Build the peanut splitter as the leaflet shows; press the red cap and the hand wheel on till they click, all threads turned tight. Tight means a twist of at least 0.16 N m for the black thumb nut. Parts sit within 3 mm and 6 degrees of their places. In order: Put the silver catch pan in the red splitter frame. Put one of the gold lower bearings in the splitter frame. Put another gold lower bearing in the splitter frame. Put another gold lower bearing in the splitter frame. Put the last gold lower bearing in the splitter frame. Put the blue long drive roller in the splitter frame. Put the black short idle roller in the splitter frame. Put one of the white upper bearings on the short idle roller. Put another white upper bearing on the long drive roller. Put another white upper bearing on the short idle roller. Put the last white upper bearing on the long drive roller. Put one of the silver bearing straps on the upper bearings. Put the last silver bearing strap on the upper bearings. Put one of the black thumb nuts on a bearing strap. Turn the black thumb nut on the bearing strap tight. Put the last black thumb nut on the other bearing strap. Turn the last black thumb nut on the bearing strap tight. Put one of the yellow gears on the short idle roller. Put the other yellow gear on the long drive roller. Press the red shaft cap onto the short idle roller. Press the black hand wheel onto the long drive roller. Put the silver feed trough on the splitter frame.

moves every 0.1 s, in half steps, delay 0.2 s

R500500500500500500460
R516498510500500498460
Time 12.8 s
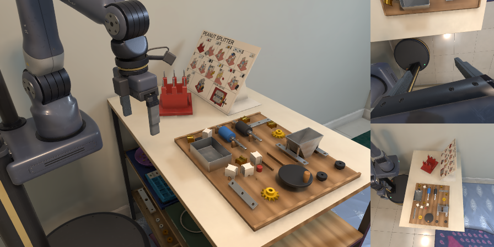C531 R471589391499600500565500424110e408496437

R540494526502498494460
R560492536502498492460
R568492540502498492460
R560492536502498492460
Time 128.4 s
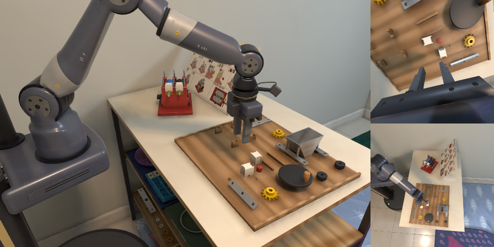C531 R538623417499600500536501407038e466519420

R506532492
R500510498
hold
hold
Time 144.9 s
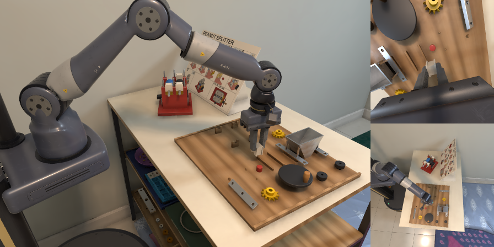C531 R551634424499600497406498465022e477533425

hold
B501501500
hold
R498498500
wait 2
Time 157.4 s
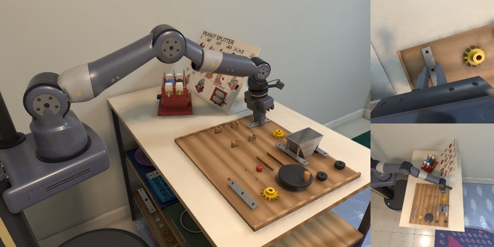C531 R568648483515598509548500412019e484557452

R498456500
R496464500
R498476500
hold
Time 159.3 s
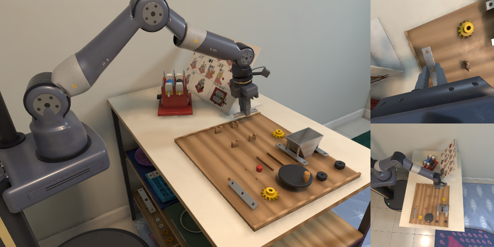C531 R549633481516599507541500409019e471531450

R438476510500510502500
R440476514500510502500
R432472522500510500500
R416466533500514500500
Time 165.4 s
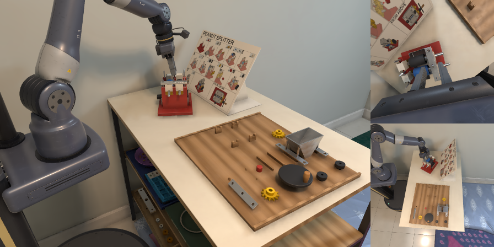C531 R485606520519598499501499400032e430505461

R510496468502506500503
R522492434502514502500
R535488408502520502500
R539488394502522502500
R541486386502524502500
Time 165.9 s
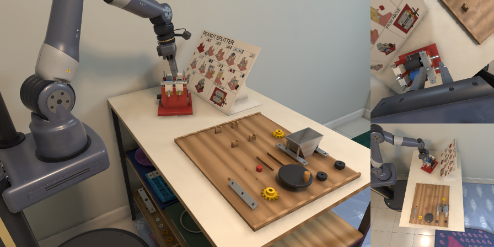C531 R488605513518598499496500400035e430503458

R543486384502526502500
R543490386500526502500
R541490384500526502500
R543490384502526502500
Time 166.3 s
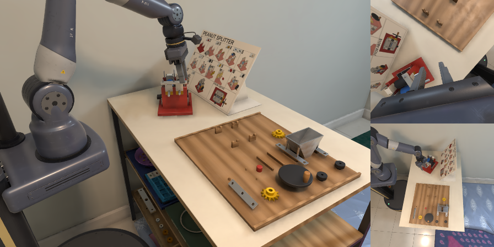C531 R497603489516599498478502402035e430499446

R543492384502526502500
R543496386500526500500
R543500388500526500500
R543506386502526500500
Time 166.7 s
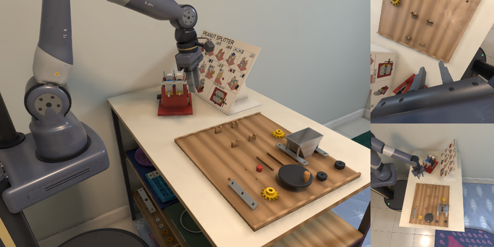C531 R506601464514599497459503409035e431498437

R543512384502526500500
R543516386502526500500
R543520388502526500500
R543526390500526500500
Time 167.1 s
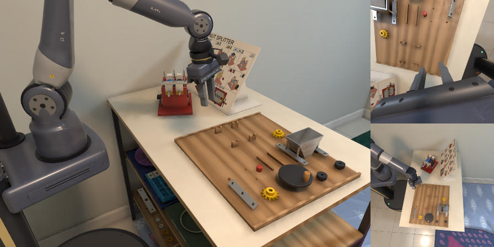C531 R516602439512599496442504419035e436499430

R543536392500526500500
R541550396502524500500
R539562400502522500500
R537572410500520500500
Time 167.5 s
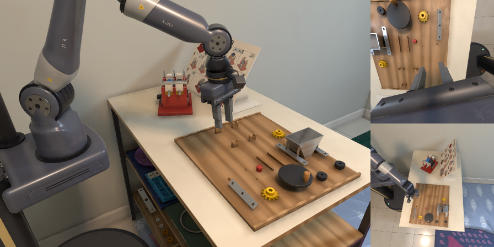C531 R525608414511599495427505432035e447504422

R533580418500520498500
R530582422500520498500
R528580428500518498500
R520572450500510498500
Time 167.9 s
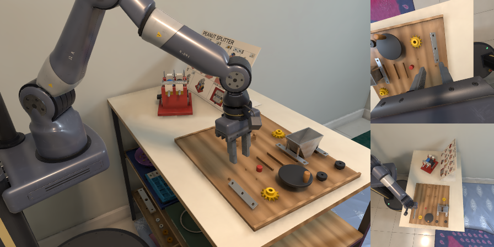C531 R533624394510599495417505445035e460515411

R510558474500506500500
R504532492
hold
hold
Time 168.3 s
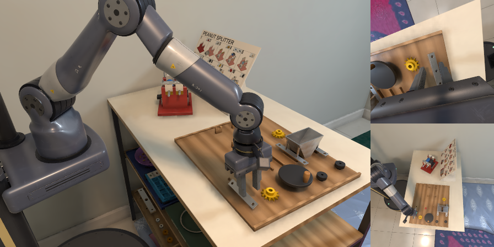C531 R538640382509599495412506453035e469526404

hold
R500498500
hold
hold
hold
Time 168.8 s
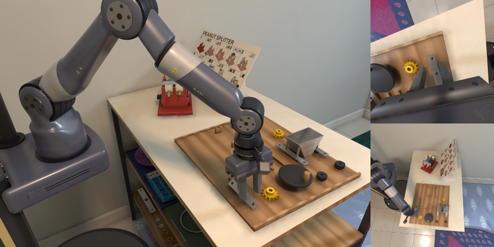C531 R538641382509599495412506453035e470527404

hold
hold
R498500504
hold
R498498502
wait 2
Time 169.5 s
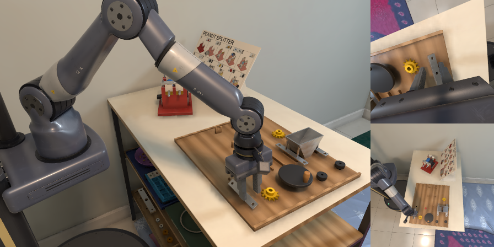C531 R538641383509599495412506453035e470527404

R496510498500500510500
R494520498498500520500
R496524500498500516500
R496520500
R496512500500500502500
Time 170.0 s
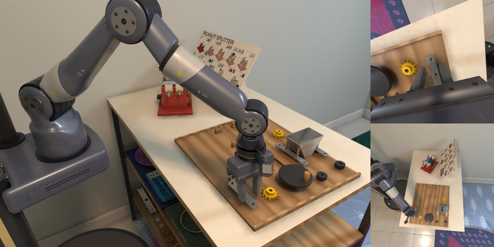C531 R537644382502600494412499453035e473531404

hold
hold
R500498500500500500465
hold
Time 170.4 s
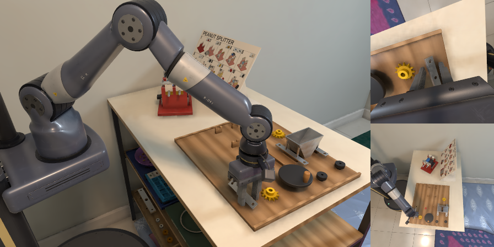C531 R537647382498600494412496453035e474533403

hold
hold
hold
hold
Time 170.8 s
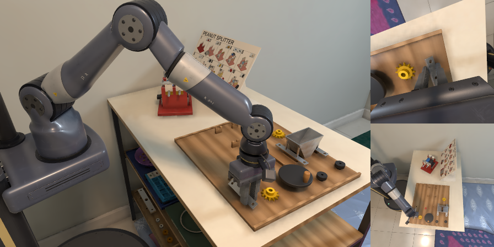C531 R537647382498600494412496453020e475534403

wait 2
R498472502
R496448506
R492454518500500498500
R490474530
R488488540502500496500
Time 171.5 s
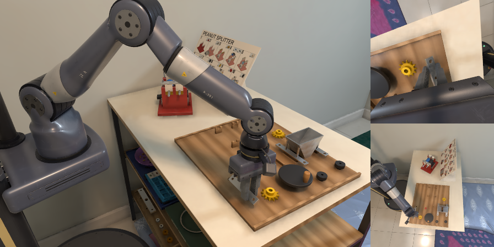C531 R537641383499600494412496453019e472530404

R486496548
R480498568502500494500
R475498588502500494500
R471496600502500494500
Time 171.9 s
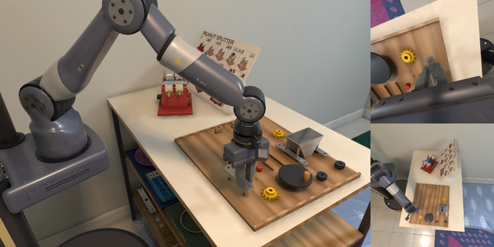C531 R535638391501600495411498454019e469525409

R471498598502500494500
R476502580504500494500
R484508558504500496500
R492518530502500498500
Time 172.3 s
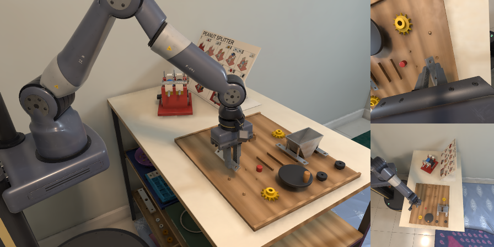C531 R529638411506600496412503453019e465519419

R496526512
R498528500
R498526500
R500524500
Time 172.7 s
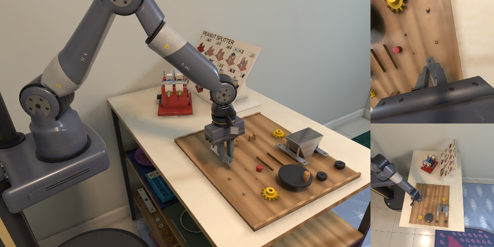C531 R527641420508600497412506454019e465519423

R500520500
R500512498
R498504498500500498500
hold
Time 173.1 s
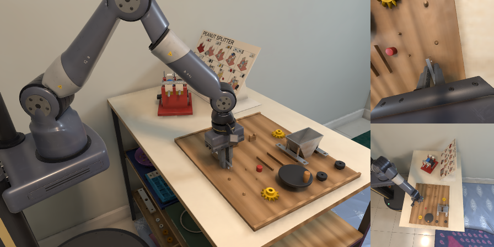C531 R527647420508600497412506454008e468522422

hold
R498504500498500500527
hold
hold
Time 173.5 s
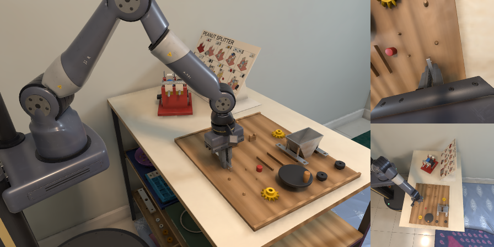C531 R527647420509600498412506454007e468522422

hold
hold
hold
R492500496
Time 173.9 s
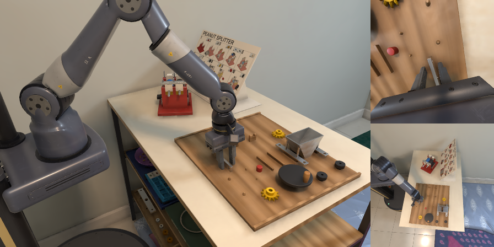C531 R528647420509600497412507454034e468522423

R492480496
R496462498
R498468500
hold
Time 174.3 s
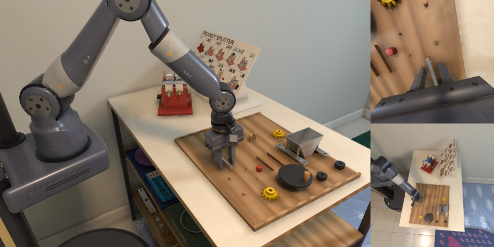C531 R527646420508600497412506454034e467521423

hold
hold
hold
R494490510502500504500
R490484520504500510500
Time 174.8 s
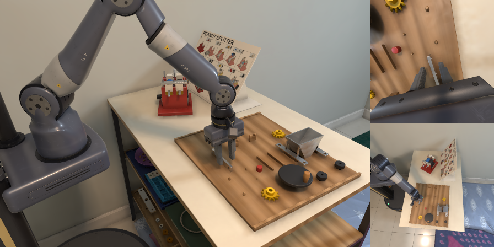C531 R527642420509600497412506454034e465519423

R488482524504500510500
R486488522504500510500
R492506512
R498524504502500502500
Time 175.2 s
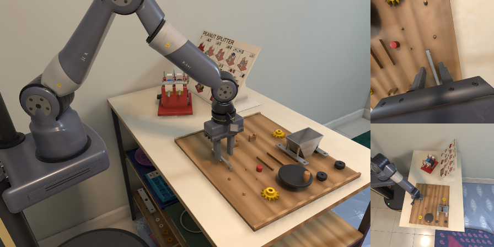C531 R525639423503600499411502454034e465518424

R498520500
hold
hold
hold
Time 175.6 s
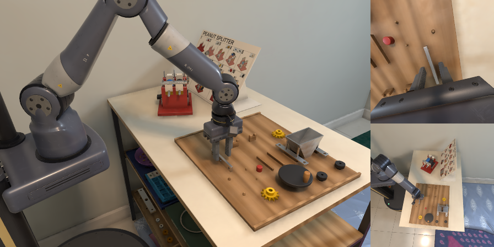C531 R524642425500600500411500454034e467520424

R500500500
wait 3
R492508496
R484516492
R482512492
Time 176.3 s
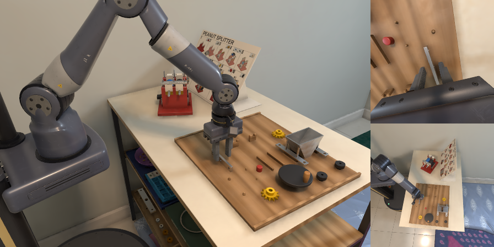C531 R524642425500600500411500454034e467520424

R484504492
R486498494
R488496494
R490492496
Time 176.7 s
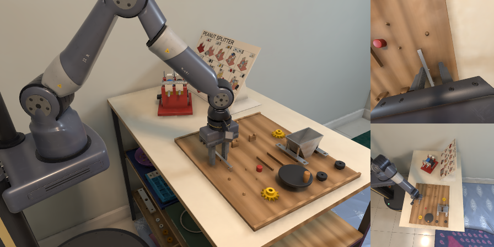C531 R521645423500600500411500454035e467520423

R494490498
R504490502
R510490506
R508494506
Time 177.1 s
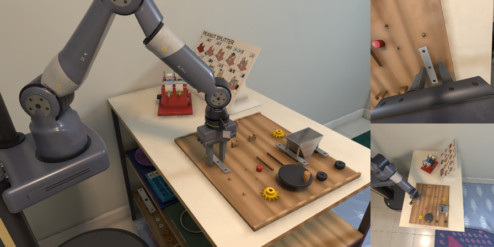C531 R519643422500600500411500454034e465518423

R502498502
hold
hold
R498510500
R498520498
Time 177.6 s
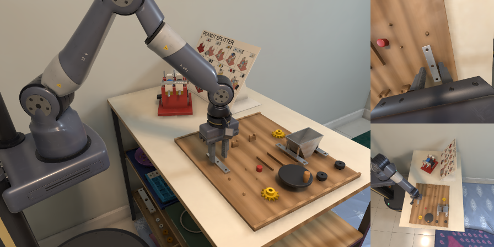C531 R521642423500600500411500454034e465518423

R500524498
R500520500
R498512500
hold
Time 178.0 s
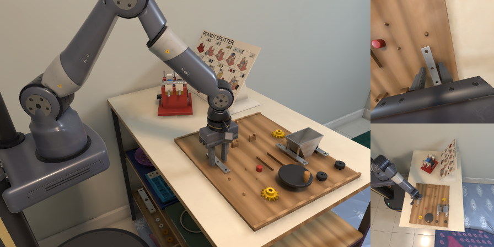C531 R521646423500600500411500454034e467520423

R498500500500500500466
hold
hold
hold
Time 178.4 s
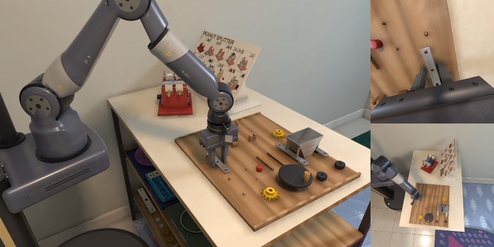C531 R521647423500600500411500454024e468521423

hold
hold
R500470502
R496438510500498500500
R488416530500492500500
